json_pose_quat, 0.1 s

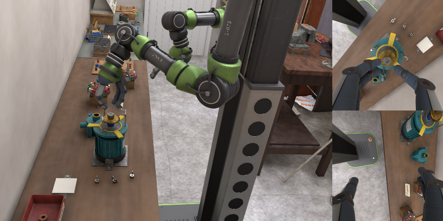R 152 -162 1040, 28 11 -95, 96 -4 28, 126, tips 0 -75 146, 12 74 147, -12 74 147. L 389 20 1031, 0 0 -100, 81 59 0, 27, tips 0 23 145, 12 -22 147, -12 -21 147. Base. Camera 388 1026 1607, -17 -85 -51, -99 14 9
{"right": {"position": [0.152, -0.162, 1.040], "rotation": [0.060, 0.708, 0.689, 0.142], "gripper": 0.126, "thumb": [0.000, -0.075, 0.146], "index": [0.012, 0.074, 0.147], "middle": [-0.012, 0.074, 0.147]}, "left": {"position": [0.389, 0.020, 1.031], "rotation": [0.000, -0.451, -0.892, 0.001], "gripper": 0.027, "thumb": [0.000, 0.023, 0.145], "index": [0.012, -0.022, 0.147], "middle": [-0.012, -0.021, 0.147]}, "base": [0.000, 0.000, 0.000]}

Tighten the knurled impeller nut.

{"left": {"rotation": [0.001, -0.368, -0.930, 0.001], "thumb": [0.000, 0.022, 0.145], "index": [0.012, -0.022, 0.146]}}
